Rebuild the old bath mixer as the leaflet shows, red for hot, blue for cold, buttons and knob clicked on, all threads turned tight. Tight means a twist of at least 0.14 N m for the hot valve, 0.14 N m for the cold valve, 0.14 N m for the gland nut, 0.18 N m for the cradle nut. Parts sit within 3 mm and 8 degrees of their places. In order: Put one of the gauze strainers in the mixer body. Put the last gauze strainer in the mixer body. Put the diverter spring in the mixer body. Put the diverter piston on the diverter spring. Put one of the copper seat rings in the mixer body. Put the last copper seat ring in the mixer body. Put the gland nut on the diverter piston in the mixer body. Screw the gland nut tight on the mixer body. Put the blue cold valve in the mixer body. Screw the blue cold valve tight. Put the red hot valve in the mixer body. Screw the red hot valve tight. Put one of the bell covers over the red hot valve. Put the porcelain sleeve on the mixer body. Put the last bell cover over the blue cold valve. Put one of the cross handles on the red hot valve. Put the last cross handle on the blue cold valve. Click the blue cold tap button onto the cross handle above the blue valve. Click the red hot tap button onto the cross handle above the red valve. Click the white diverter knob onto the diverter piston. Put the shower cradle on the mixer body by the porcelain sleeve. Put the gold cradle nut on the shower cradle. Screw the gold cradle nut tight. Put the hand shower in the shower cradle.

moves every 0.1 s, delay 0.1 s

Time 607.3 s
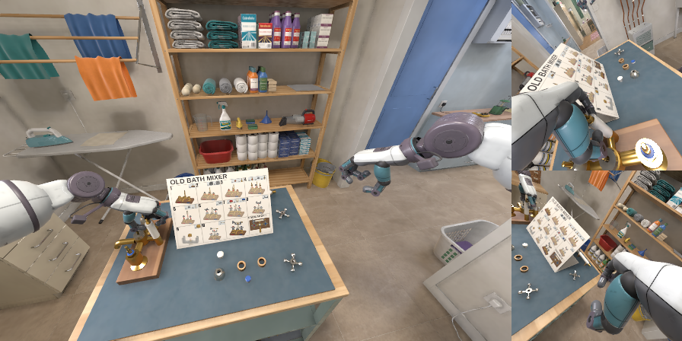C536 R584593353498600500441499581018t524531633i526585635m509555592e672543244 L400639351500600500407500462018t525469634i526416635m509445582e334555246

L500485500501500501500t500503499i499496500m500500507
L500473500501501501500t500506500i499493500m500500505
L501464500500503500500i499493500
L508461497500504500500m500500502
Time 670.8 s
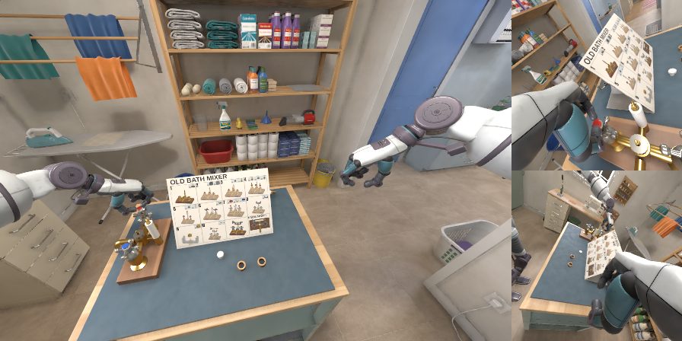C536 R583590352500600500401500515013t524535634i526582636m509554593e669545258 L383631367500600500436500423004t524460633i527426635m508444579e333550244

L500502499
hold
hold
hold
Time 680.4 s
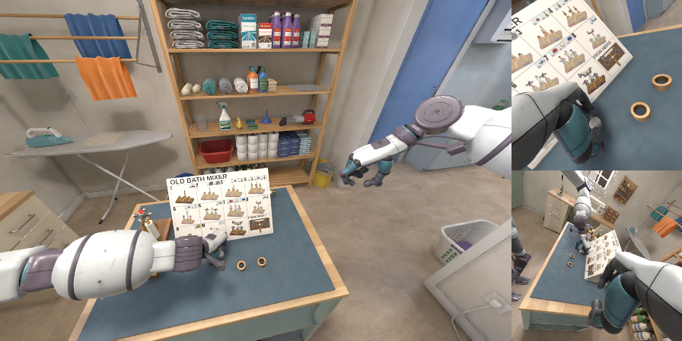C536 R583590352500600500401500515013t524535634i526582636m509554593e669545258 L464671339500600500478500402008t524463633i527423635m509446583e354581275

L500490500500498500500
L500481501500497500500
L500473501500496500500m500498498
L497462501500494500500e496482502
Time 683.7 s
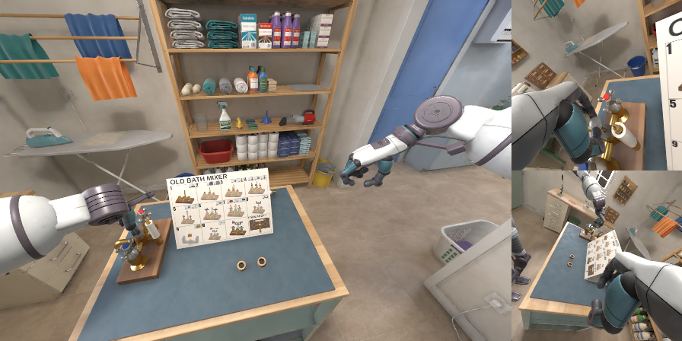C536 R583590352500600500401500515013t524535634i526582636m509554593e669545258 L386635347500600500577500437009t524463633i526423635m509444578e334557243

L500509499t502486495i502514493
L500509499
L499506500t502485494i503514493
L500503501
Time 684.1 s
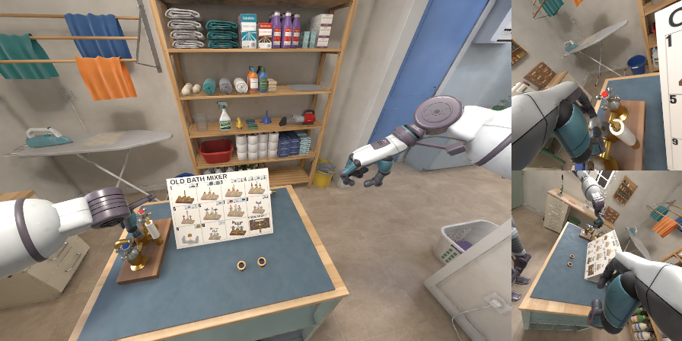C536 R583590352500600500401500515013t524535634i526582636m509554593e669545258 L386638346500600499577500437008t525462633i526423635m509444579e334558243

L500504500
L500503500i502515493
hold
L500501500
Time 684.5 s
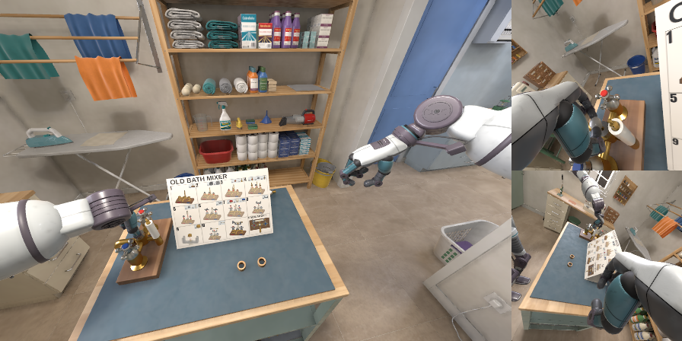C536 R583590352500600500401500515013t524535634i526582636m509554593e669545258 L386640346500600500577500437008t525462633i526423635m508444579e334559243

hold
hold
hold
L500504500
L500508500
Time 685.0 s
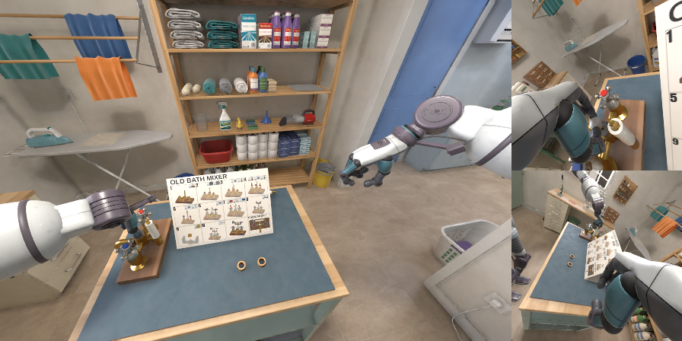C536 R583590352500600500401500515013t524535634i526582636m509554593e669545258 L386640346500600500577500437008t525462633i526424635m509444579e334559243

L500510500
L500510499
L500512499
L500512499
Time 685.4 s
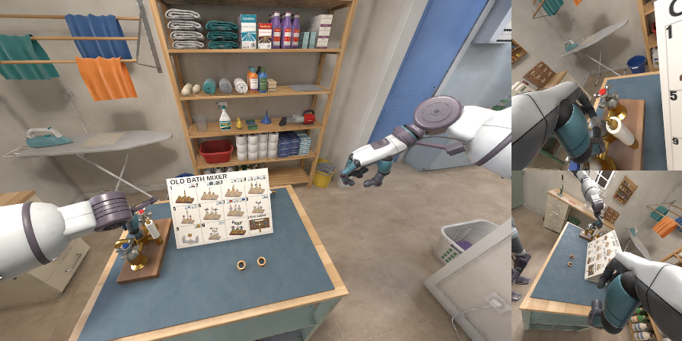C536 R583590353500600500401500515013t524535634i526582636m509554593e669545259 L385642347500600500577500437008t525462632i527424634m509444579e334560244

hold
L500511499
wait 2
L499504499
L499498499
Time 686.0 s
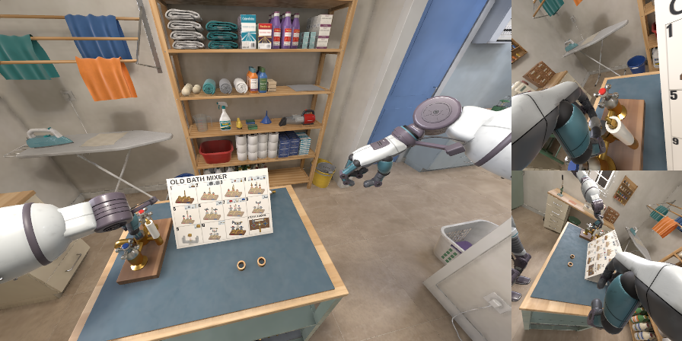C536 R583590353500600500401500515013t524535634i526582636m509554593e669545259 L385642347500600501577500437008t525462631i527424633m509444579e334560244

L499495500
L500494500
hold
L501497500
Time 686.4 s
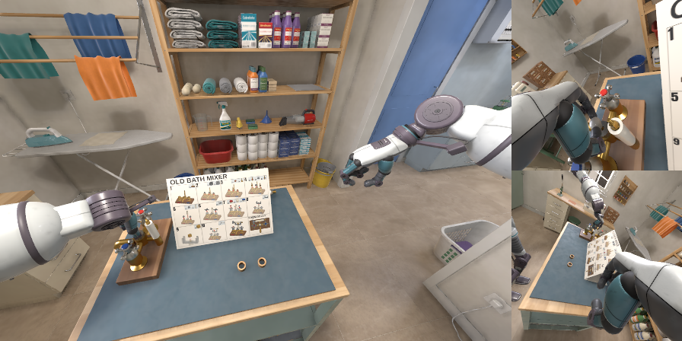C536 R584590352500600500401500515013t524535634i526582636m509554593e669544258 L386640346500600500577500437008t525462633i526424635m509444579e334559242

Le500495502
hold
hold
hold
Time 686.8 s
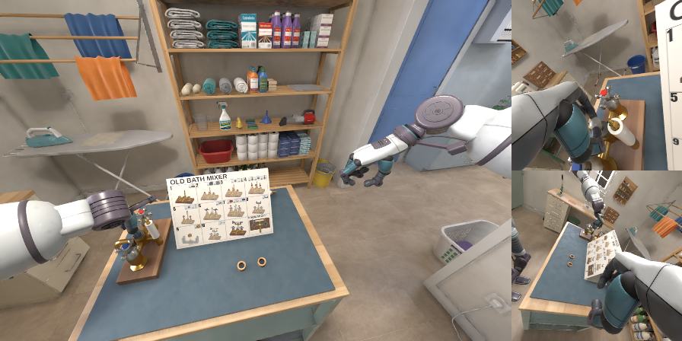C536 R584590352500600500401500515013t524535634i526582636m509554593e669545258 L386640346500600500577500437008t525462633i526424635m508444579e334558243

L500500500
hold
hold
hold
L500499499500499500500t501491496i502509496
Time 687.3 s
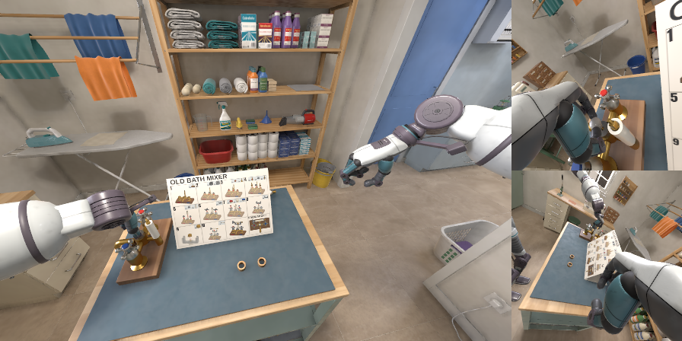C536 R584590352500600500401500515013t524535634i526582636m509554593e669545258 L386640346500600500577500437008t525462633i526424635m509444579e334558243

L500498499500498500500t500498499i500502499
Lt500501500i500499500
L500499500500498499500
Lt500501500
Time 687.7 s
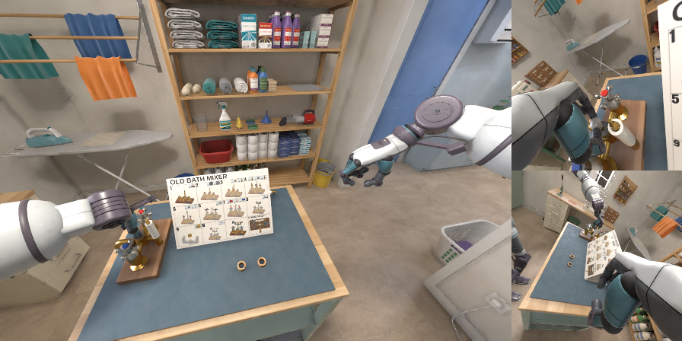C536 R584590352500600500401500515013t524535634i526582636m509554593e669545258 L386640346500600500578500438010t524464634i526423636m509444579e334558244

Li500500499
Lt500505500i499496499
Lt500506499i499493499m500501506
Lt500504500i499494500m500502509
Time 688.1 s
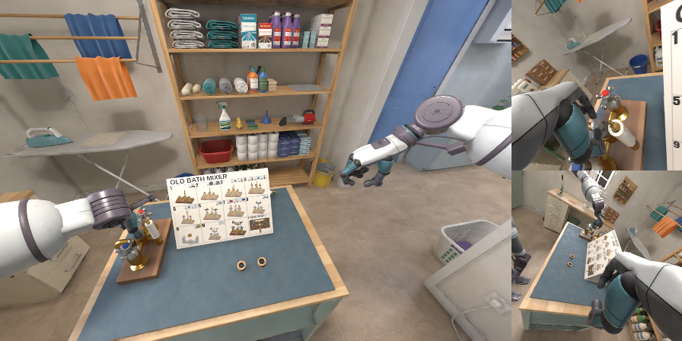C536 R583590352500600500401500515013t524535634i526582636m509554593e669545258 L386640346501600500579499439014t524467634i526420635m509444579e334558244

R498500502500501500500t500497500i500502500 L500497500500501500500t500499500m500502509
R491499507500504500500t500496500i500503500 L500488500500504500500t500498500m500500507
R482497514500508500500 L500476500500507500500m500500505
R473496521500512500500i500502499 L500464500500510500500
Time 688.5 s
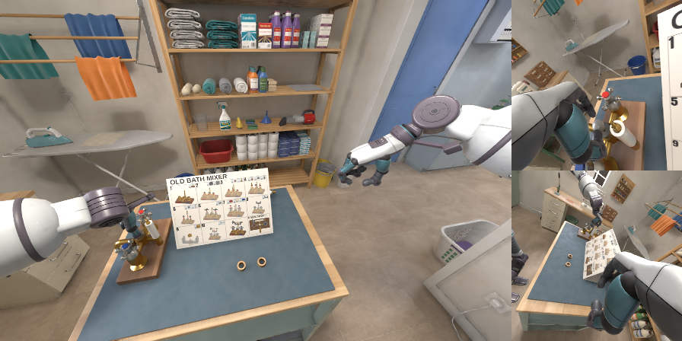C536 R581590354500600500402500519017t524532633i526584636m509554593e669545259 L385636346500600500577500436017t524468633i525415635m509446590e333558243

R466495527500514500500 L499456498500514500500m500500502
R461494532500516500500 L497452495500517500500
R458493534501518500500 L496454490500519500500e493481466
R457493534501519500500 L495461485500519499500
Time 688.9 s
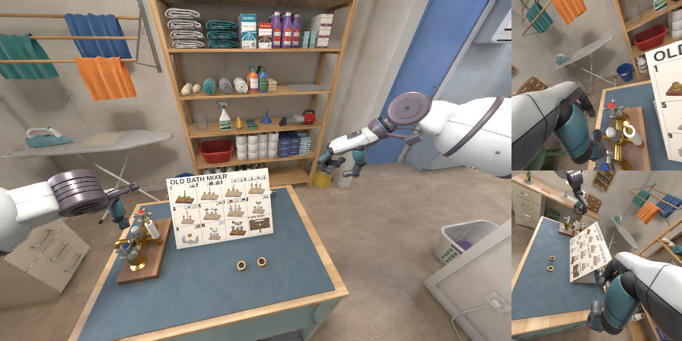C536 R568587366501600499408501538018t524531634i526586635m509554593e665546272 L385619345500600500562500422017t524468633i525415635m508446593e331552234

R457493533501519500500 L494469480500520499500
R457493534502518500500e478499541 L492475477500520499500
R457493534502518500500 L491477476500520499500
R457493535502519500500 L491478476500520499500
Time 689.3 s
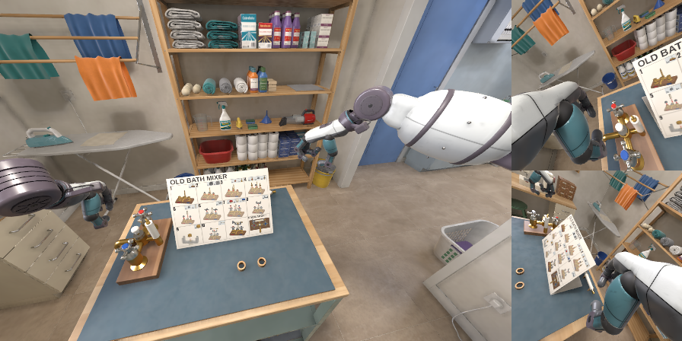C536 R551585379501600499421501561018t524531634i526586635m509554593e657547289 L383606337500600500539500408017t524468633i525415635m508446593e329547218

R458494534501519500500 L492479476499520499500
R458493535501519500500 L492479476499520499500
R458493535502518500500e464495541 L492479477500519499500
R457493535502518500500e461493541 L492481478500518499500
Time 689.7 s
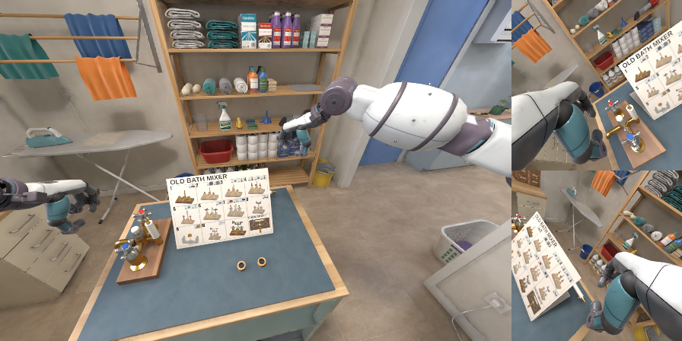C536 R534582393500600498439501579018t524531634i526586635m509554593e644547307 L379597327499600500511500401017t524468633i525415635m508446593e329545200

R457493534502518500500e458493540 L493483481500516499500
R457493534501519500500e454494539 L494487485499512499500
R458494534501519499500e452493536 L496490489499509499500
R461494532501517499500e453492532 L497494493499506499500
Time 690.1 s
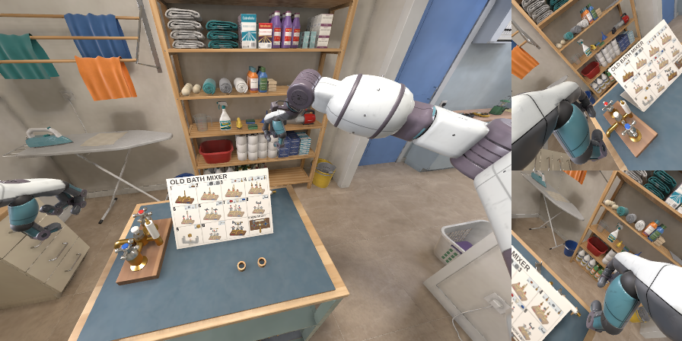C536 R517579407500600499461501592018t524531634i526586635m509554593e628544323 L377591320499600500491500400017t524468633i525415635m508446593e331545189

R466496528501515499500 L498498496
R473496522502512500500 L499500498500501499500
R481496516502509500500
R489497510501506500500
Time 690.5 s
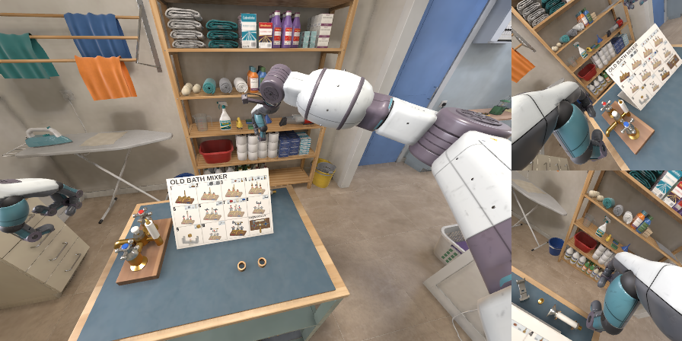C536 R505578417500600499478501598018t524531634i526586635m509554593e611542334 L376590318500600500487500401017t524468633i525415635m508446593e331545186

R494499506
hold
hold
hold
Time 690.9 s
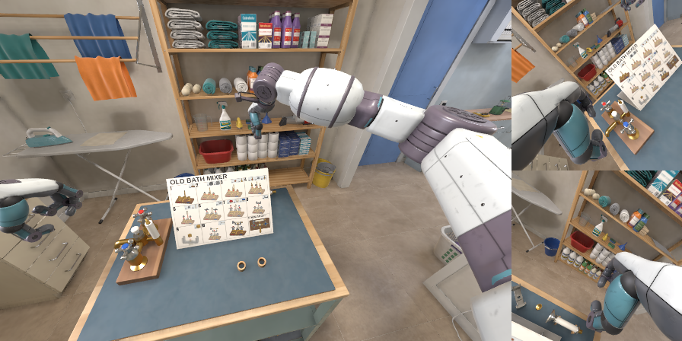C536 R501577420500600499484501599018t524531634i526586635m509554593e605541337 L376590318501600500487500401017t524468633i525415635m508446593e331545186

hold
B500499500
B500496500
B499493500
B499489500
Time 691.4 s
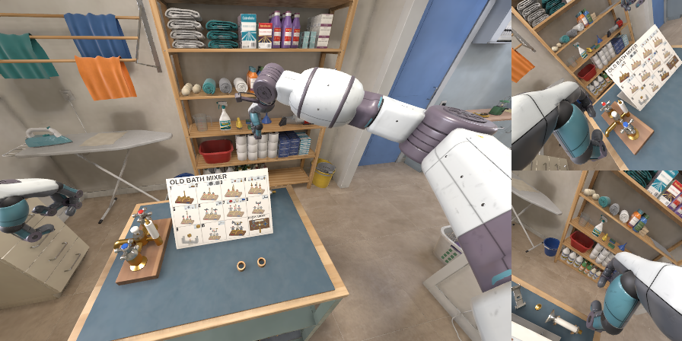C536 R502577420500600500484500599018t524531634i526586635m509554593e606541337 L376590318501600500487500401017t524468633i525415635m508446593e331545186

B498485500
L502499500 B498481500
B497479500
B497476500
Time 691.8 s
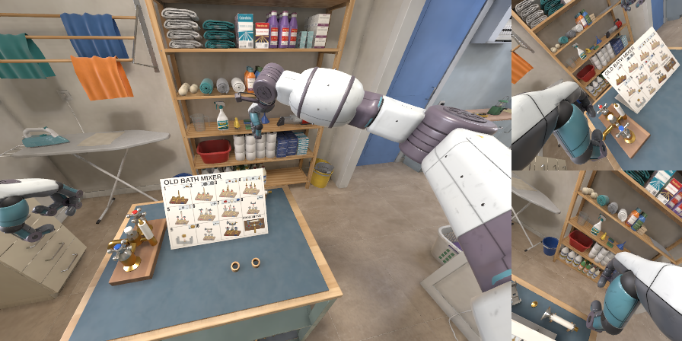C536 R502577420500600500484500599018t524531634i526586635m509554593e605541337 L376590318501600500487500401017t524468633i525415635m508446593e330545186

B497473500
B497470500
B497467500
B497465500
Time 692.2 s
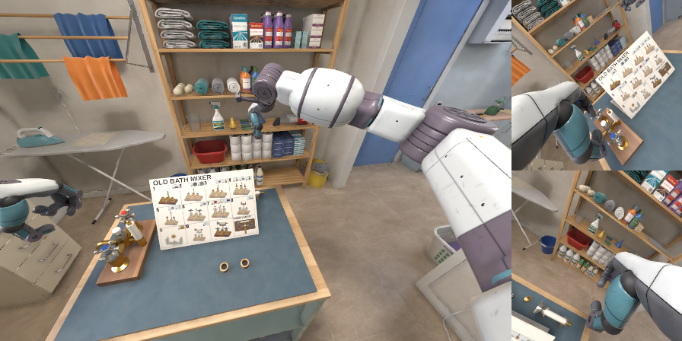C536 R502577420500600500484500599018t524531634i526586635m509554593e604541337 L376590318501600500487500401017t524468633i525415635m508446593e330545186

B496463501
B496462501
B496460500
B496459500
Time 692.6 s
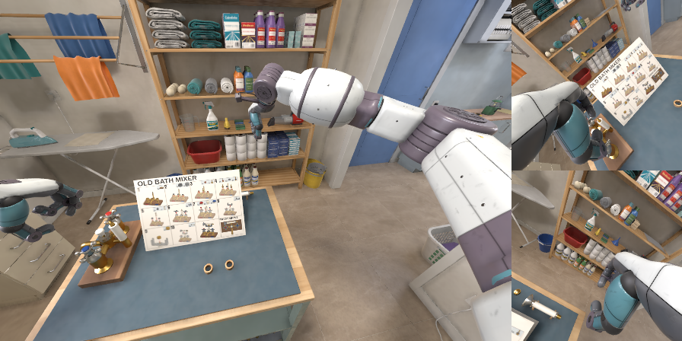C536 R502577420500600500484500599018t524531634i526586635m509554593e605541337 L376590318501600500487500401017t524468633i525415635m508446593e331545186

B495459500
B495458500
B495458500
B496458500
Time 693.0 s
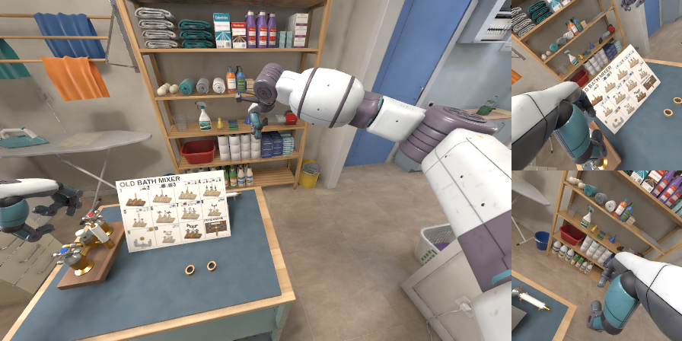C536 R502577420500600500484500599018t524531634i526586635m509554593e605541337 L376590318501600500487500401017t524468633i525415635m508446593e331545186

B496459501
B496460500
B496461500
B496463500
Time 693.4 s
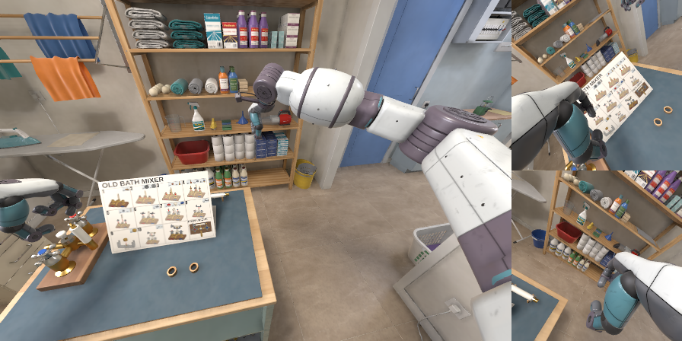C536 R502577420500600500484500599018t524531634i526586635m509554593e603541337 L376590318501600500487500401017t524468633i525415635m508446593e329545186

B496464501
B496466500
B497469500
B497472500
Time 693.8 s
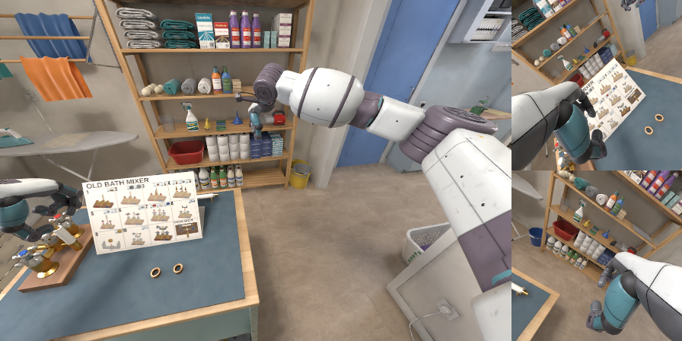C536 R502577420500600500484500599018t524531634i526586635m509554593e604541337 L376589318500600500487500401017t524468633i525415635m508446593e329545186

B497474500
B497477500
B498480500
B498484500
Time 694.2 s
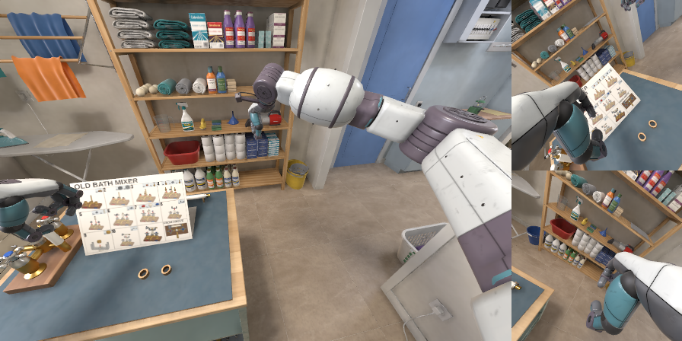C536 R501577420500600500484500599018t524531634i526586635m509554593e604541337 L376590318500600500487500401017t524468633i525415635m508446593e330545186

B499487500
B499491500
B500495500
B500498501
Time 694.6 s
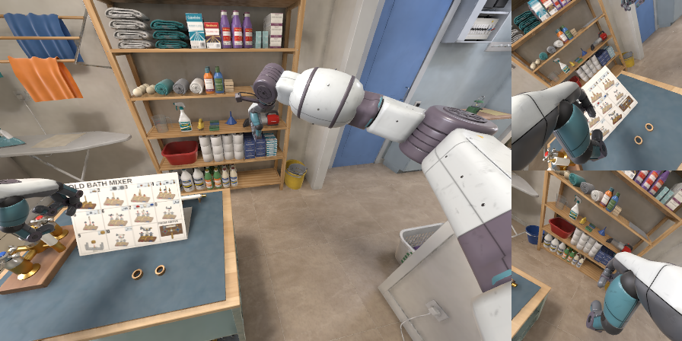C536 R501577420500600500484500599018t524531634i526586635m509554593e605541337 L376589318500600500487500401017t524468633i525415635m508446593e331545186

B500498503
B501496506
B501493510
B502491514
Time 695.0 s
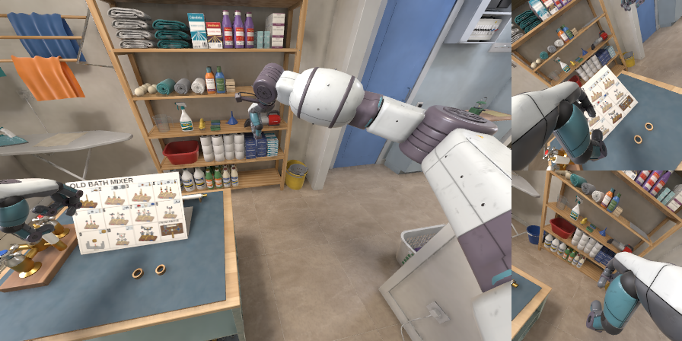C536 R502577420500600500483500599018t524531634i526586635m509554593e606541337 L376590318501600500487500401017t524468633i525415635m508446593e331545187

B503488518
B504486521
B504483525
B504481529
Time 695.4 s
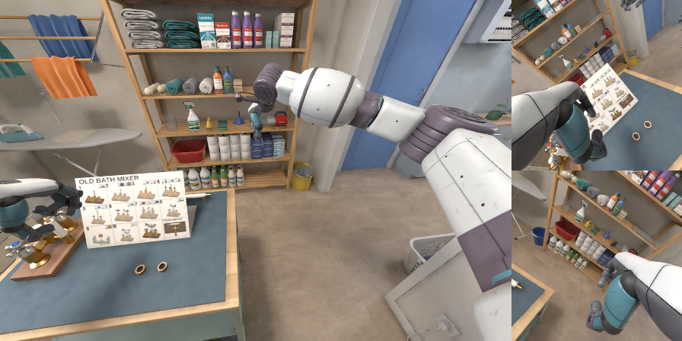C536 R502577420500600500484500599018t524531634i526586635m509554593e606541336 L376590318501600500487500401017t524468633i525415635m508446593e330545187

B505479533
B506477536
B506475539
B507473543
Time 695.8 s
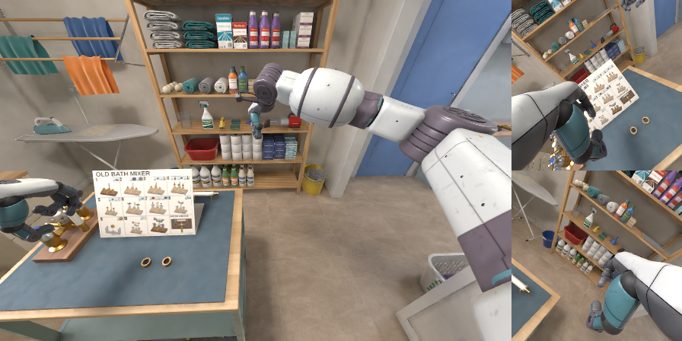C536 R502577420500600500484500599018t524531634i526586635m509554593e606541335 L376589318501600500487500401017t524468633i525415635m508446593e330545188

B507471546
B508469549
B508467551
B509465553
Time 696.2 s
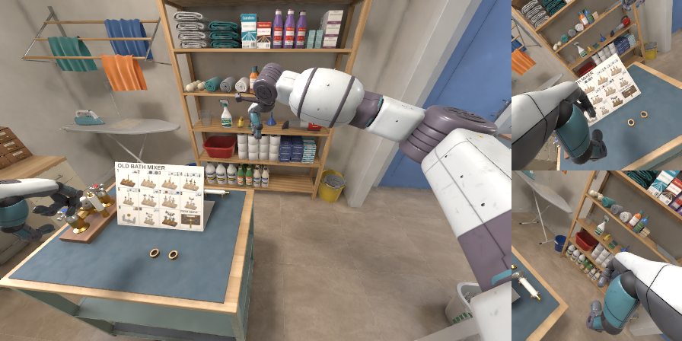C536 R502577420500600500484500599018t524531634i526586635m509554593e606541334 L376590318501600500487500401017t524468633i525415635m508446593e329545188

B510464555
B510463558
B510462560
B511461562
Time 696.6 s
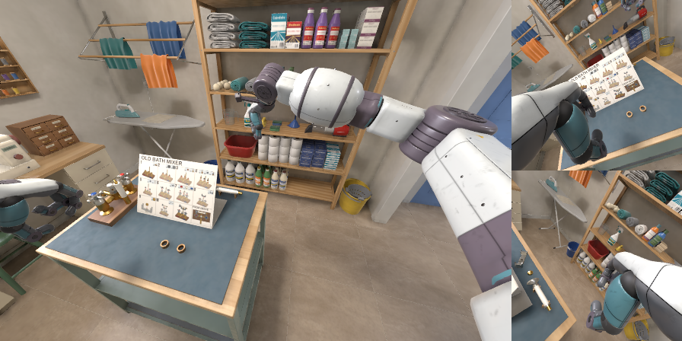C536 R502577420500600500484500599018t524531634i526586635m509554593e606541334 L376590318501600500487500401017t524468633i525415635m508446593e329545189

B511460563
B511459564
B511458565
B512458566
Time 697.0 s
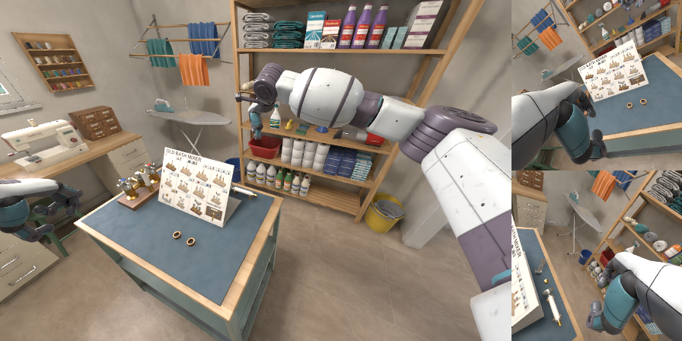C536 R502577420500600500484500599018t524531634i526586635m509554593e606541334 L376590318501600500487500401017t524468633i525415635m508446593e329545189

B512457567
B512457567
B512457567
B512458566
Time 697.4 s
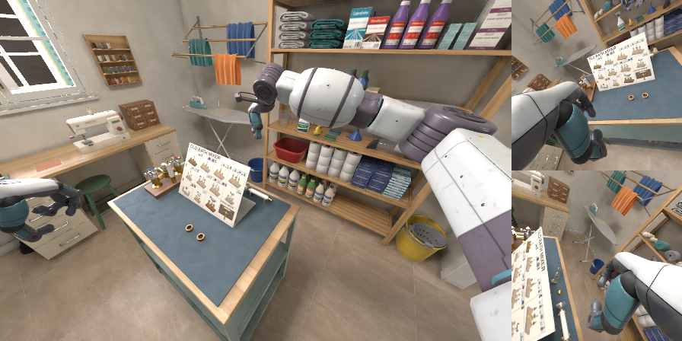C536 R502577420500600500484500599018t524531634i526586635m509554593e606541334 L376590318501600500487500401017t524468633i525415635m508446593e328545189

B511458566
B511459565
B511459564
B511460563
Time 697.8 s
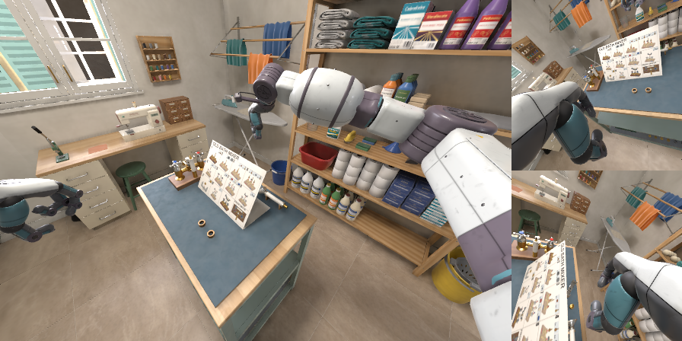C536 R502577420500600500484500599018t524531634i526586635m509554593e606541334 L376589318501600500487500401017t524468633i525415635m508446593e328545189

B511460562
B511461561
B510462559
B509464556
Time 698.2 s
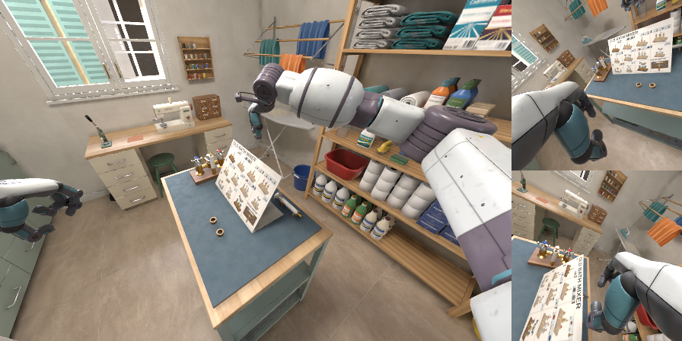C536 R502577420500600500484500599018t524531634i526586635m509554593e605541337 L376590318501600500487500401017t524468633i525415635m508446593e331545186

B509466554
B509467552
B508468549
B508470546
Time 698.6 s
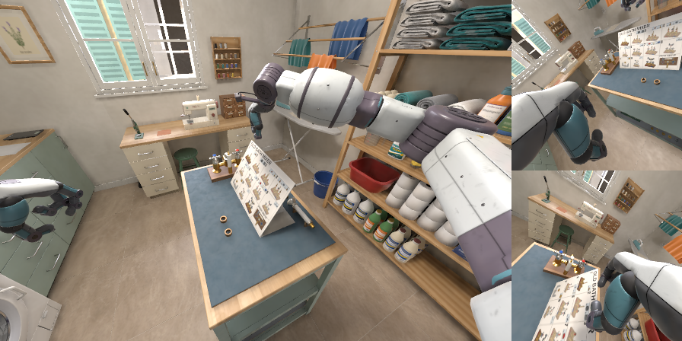C536 R502577420500600500484500599018t524531634i526586635m509554593e606541335 L376589318501600500487500401017t524468633i525415635m508446593e329545188

B507472543
B507474541
B506476537
B505479534
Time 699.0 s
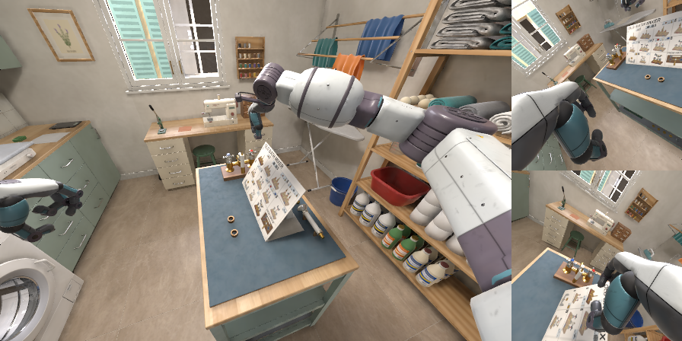C536 R502577420500600500484500599018t524531634i526586635m509554593e606541335 L376589318501600500487500401017t524468633i525415635m508446593e329545188

B504481530
B504483527
B504485523
B503488519
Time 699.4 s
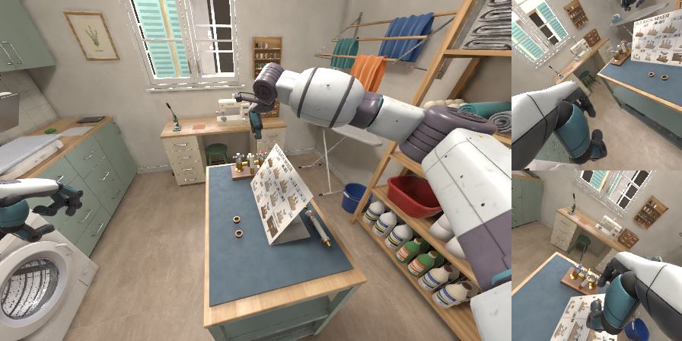C536 R502577420500600500484500599018t524531634i526586635m509554593e606541336 L376590318501600500487500401017t524468633i525415635m508446593e330545187

B502490515
B501493511
B501495507
hold
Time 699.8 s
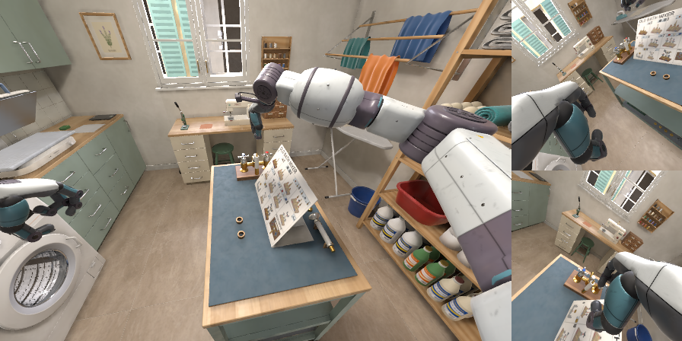C536 R502577420500600500484500599018t524531634i526586635m509554593e605541336 L376590318501600500487500401017t524468633i525415635m508446593e331545186

hold
hold
hold
hold
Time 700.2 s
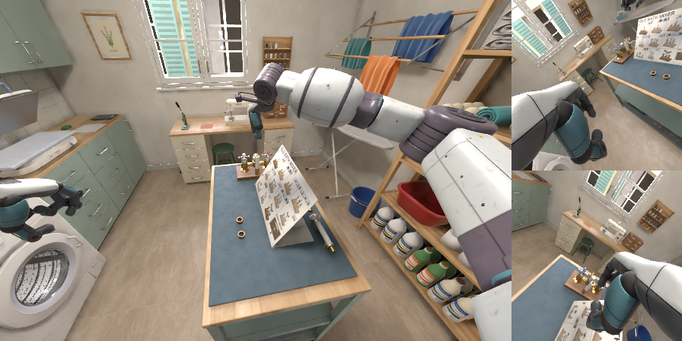C536 R502577420500600500484500599018t524531634i526586635m509554593e605541337 L376590318501600500487500401017t524468633i525415635m508446593e331545186

hold
R510503500500497500500
R521508501500495500500
R535513503500492500500
R544515503500489500500
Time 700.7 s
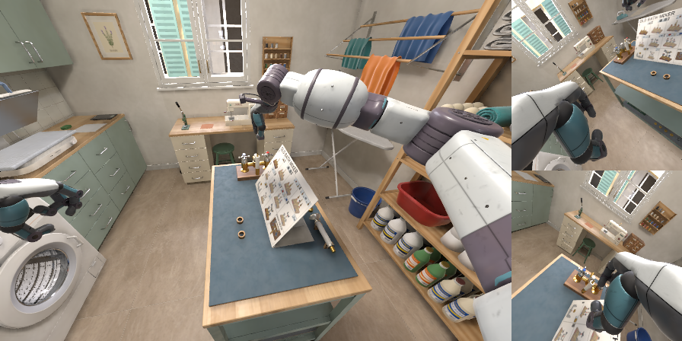C536 R505578420500600500480500598018t524531634i526586635m509554593e609543335 L376590318501600500487500401017t524468633i525415635m508446593e332545186

R551517503500487501500e540510476
R554518503500486501500e540509473
R555520504500486500500e537510473
R555519504500486500500e533510473
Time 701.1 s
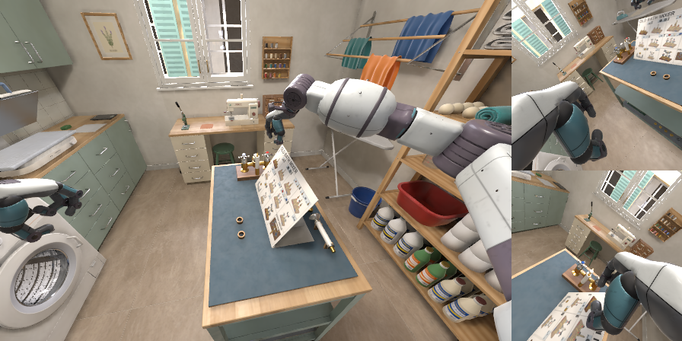C536 R524585421500600500464500593018t524531634i526586635m509554593e624547326 L376589318501600500487500401017t524468633i525415635m508446593e331545186

R555521504499486500500e529510475
R556520504499486501500e526510476
R555521504499485501500e522510478
R554523504500485500500e519510481
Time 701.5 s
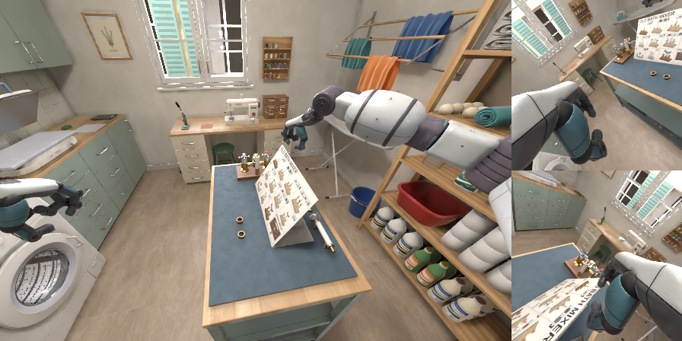C536 R547593423500600500446500584018t524531634i526586635m509554593e636551316 L376590318501600500487500401017t524468633i525415635m508446593e331545186

R549530503500484500500e513512485
R541540502499484500500e508515490
R526546502500484500500
R513555501500484500500
